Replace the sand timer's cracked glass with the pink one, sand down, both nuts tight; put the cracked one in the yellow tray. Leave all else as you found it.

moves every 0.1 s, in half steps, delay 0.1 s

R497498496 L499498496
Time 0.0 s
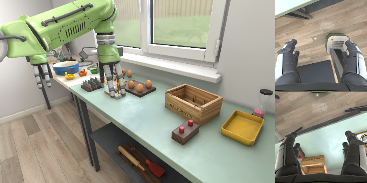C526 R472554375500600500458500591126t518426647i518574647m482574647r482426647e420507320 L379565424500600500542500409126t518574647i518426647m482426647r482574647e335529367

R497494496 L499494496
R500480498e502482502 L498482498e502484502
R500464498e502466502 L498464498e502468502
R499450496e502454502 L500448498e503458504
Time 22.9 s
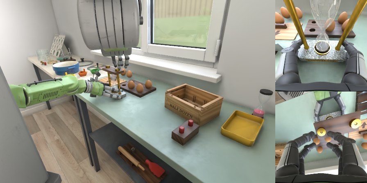C526 R474553440500600500460500592033t519476647i518525647m482524647r482476647e481513367 L459592446566542562569501427103t518564648i518444651m482427646r482579644e388542339

R500504480500608502500e501504484
R499508482500594502500e500510486 Lm500518505
R498506488500574500500t500504500i500496500m500496500r500504500e499512492
R497504492500542500500t500506500i500494500m500494500r500506500e497510496
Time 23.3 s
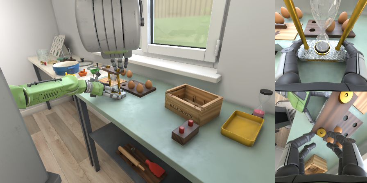C526 R474554437500600501531500595033t519476647i518525647m482524647r482476647e482515363 L459592446566542562569500427103t518564648i518444651m482427646r482579644e388542339

Rt500506500i500494500e498504500
Rt500506500i500494500m500494500r500506500
Rt500506500i500494500m500494500r500506500
Rt500512495i500482493m500484493r500516493
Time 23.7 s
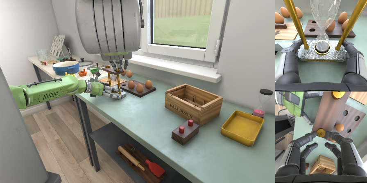C526 R474555436500600501542500591021t519482647i518519648m482517647r482483647e482516363 L459592446566542562569500427103t518564648i518444651m482427646r482579644e388543339

Rt500522489i500467483m500471484r500529484
Rt500523487i500466480m500473483r500527483
R499504496t500518492i500473486m500482491r500518491 Lm500519505
Rt500516493i500475488m500484493r500516493
Ri500476488m500485493r500515493
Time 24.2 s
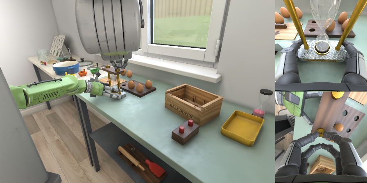C526 R474554436500600501542499591009t519488645i518513646m482505642r482495642e482516363 L459592446566542562569501427103t518564648i518444651m482427646r482579644e388543339

R499504496498496500500t500514494i500478490m500487494r500513494
R500506502500472498500t500511495i500481491m500489495r500511495
R501506506500442498500t499510496i500483493m500492496r500508496
R500508510500412498500t500508497i500485494m500494497r500506497 Li500511501
R499508514498392500500t500507497i500487495m500495498r500505498
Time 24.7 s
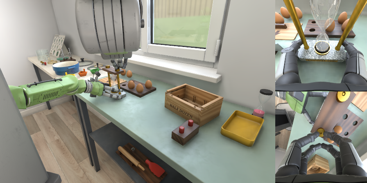C526 R474554437500600501523499597009t519488645i518514646m482506643r482494643e482515364 L459592446566542562569501427103t518564648i518444651m482427646r482579644e388543339

R495508515498382498500t500506498i500488496m500496499r500504499
R491508516500380498500i500489496m500497499r500503499
R486508513500380500500t500505498
R483508509500382500500i500491497m500498499r500502499
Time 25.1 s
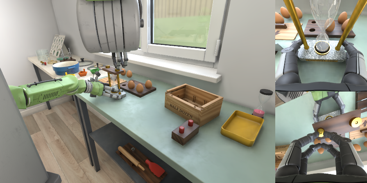C526 R473554441500600500446500584009t519488645i518513646m482506644r482494644e481510367 L458592446566542562569501427103t518564648i518444651m482427646r482579644e388543339

R480508503502380500500t500504498i500492497m500499499r500501499
R480508500502380500500e491482497
R481508495500380498500t500506499i500491497m500497499r500503499e493478495 Le501494504
R480506491500380498500t500508497i500487495m500493497r500507497e493484493
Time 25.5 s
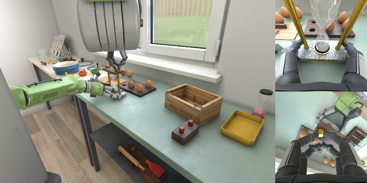C526 R470554443500600500401500514009t519487645i518513646m482507643r482493643e480506368 L458592446566542562569501427103t518564648i518444651m482427646r482579644e388542339

R481508487500380500500t500510496i500485493m500491496r500509496e494488489 Le500502502
R485508484500382502500t500508496i500487494m500493497r500507497e497486484 Le500504502
R488508480500382500500t499507497i500489495m500496498r500504498
R490508477500380500500i500489496
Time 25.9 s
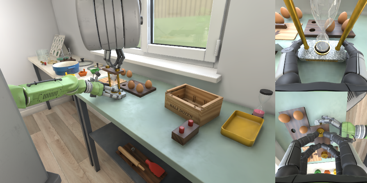C526 R466554442500600500425500434009t519487645i518513646m482506643r482494643e479501366 L458592446566542562569500427103t518564648i518444651m482427646r482579644e388542339

R496506476500380500500
R500506476498380500500t500509497i500487495m500494497r500506497
R504506477498380500500m500493497r500507497e505500481
R508506476500382500500e505514481
